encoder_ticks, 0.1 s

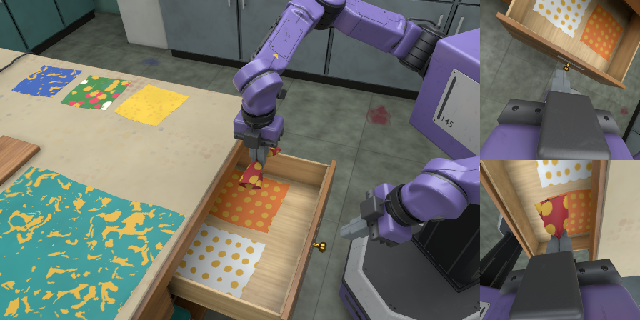R joints 119 29 64 79 84 103 146, 571 -156 912, 0 -1 -100, 70 -71 0, 6. L joints 156 22 27 123 -38 -21 28, 485 79 890, 38 -38 -84, -48 -86 16, 0. Torso joints 605. Camera 816 384 1510, -24 -66 -71, -92 39 -4
3398,2380,2779,2949,3004,3221,3712,6,3826,2300,2359,3452,1619,1806,2371,0,605

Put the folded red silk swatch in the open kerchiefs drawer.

3343,2304,2805,2928,3007,3176,3791,5,3787,2236,2251,3505,1454,2124,2259,0,605
